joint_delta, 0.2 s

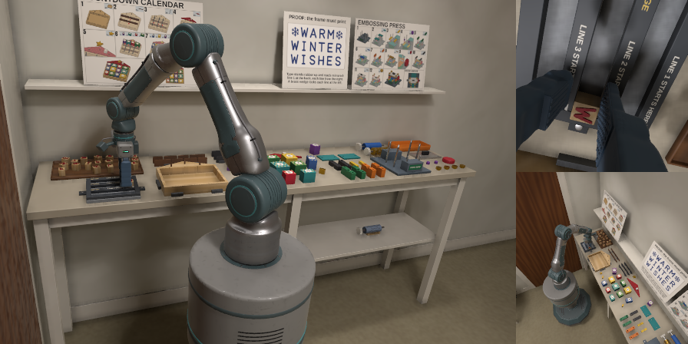R joints -45 27 106 0 46 123, 404 375 34, 1 1 -100, 98 20 1, 29. Torso joints 39. Base. Camera -867 211 609, 90 -21 -38, -19 -98 9

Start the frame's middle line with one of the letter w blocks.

R501499497500504499509 B500500500
